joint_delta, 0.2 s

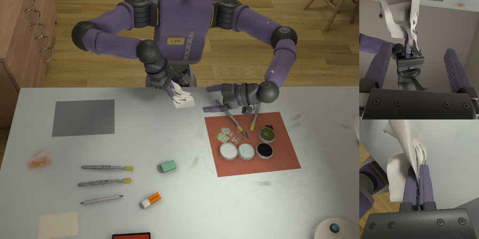R joints 113 46 -83 108 -69 78 6, 372 -61 181, 7 42 -91, 85 -49 -16, 2. L joints 118 41 -112 77 -13 72 95, 412 52 194, -23 -84 -48, 97 -25 -3, 68. Torso joints 243. Camera 983 -156 958, -54 12 -83, 8 99 9

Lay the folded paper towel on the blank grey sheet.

R500500500499500500500498 L467455515433565552552472
